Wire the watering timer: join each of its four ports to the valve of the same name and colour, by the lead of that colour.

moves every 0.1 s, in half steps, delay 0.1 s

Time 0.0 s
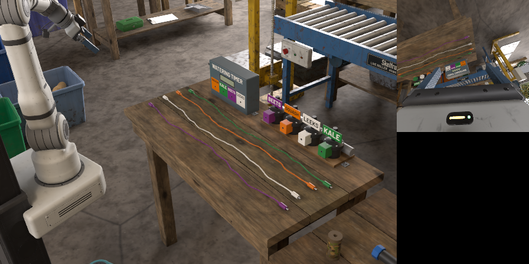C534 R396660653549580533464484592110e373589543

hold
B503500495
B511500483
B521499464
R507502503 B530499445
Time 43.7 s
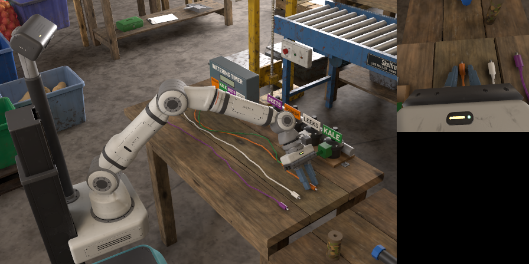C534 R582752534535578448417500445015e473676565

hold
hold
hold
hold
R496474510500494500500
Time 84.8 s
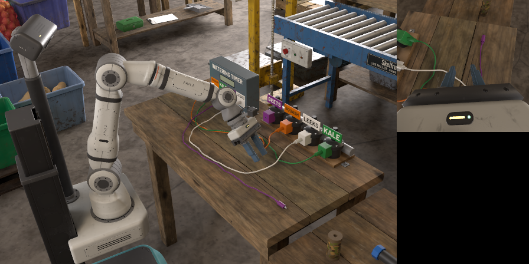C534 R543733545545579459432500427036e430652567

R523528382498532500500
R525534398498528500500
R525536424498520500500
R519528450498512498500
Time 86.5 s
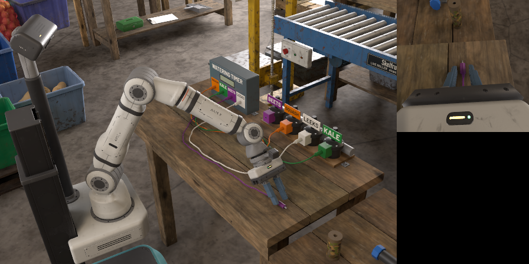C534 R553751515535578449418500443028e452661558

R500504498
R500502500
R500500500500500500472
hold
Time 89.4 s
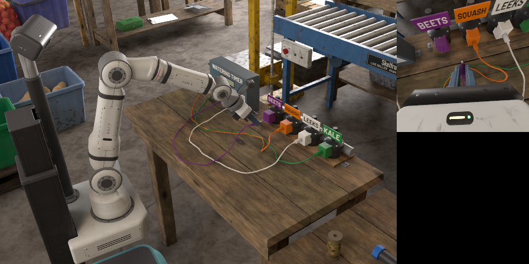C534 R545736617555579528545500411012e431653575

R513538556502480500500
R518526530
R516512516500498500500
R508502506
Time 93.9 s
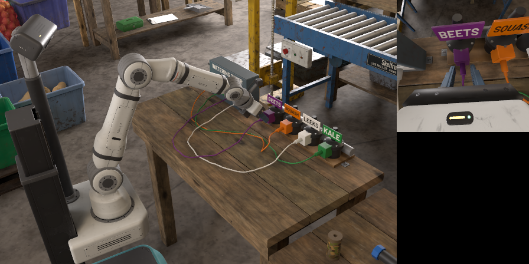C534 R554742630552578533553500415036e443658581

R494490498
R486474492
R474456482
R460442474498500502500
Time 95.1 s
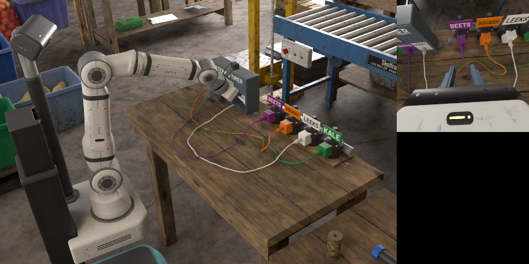C534 R529716614551580532553500415036e411649569

R486490490
hold
hold
hold
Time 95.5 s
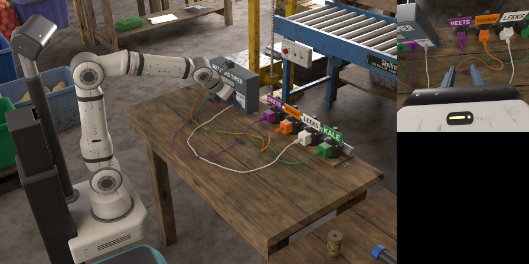C534 R526714612551580532553500415036e409649568

hold
hold
hold
hold
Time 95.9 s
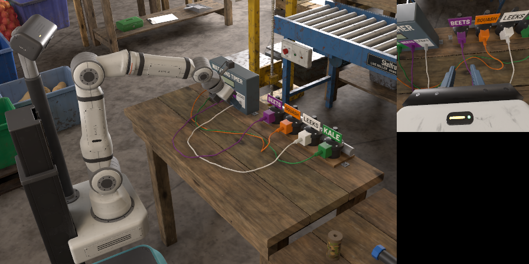C534 R526714612551580532553500415036e409649568

hold
hold
hold
hold
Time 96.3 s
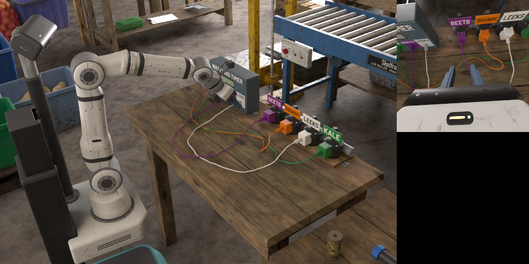C534 R526714612551580532553500415036e409649568

done
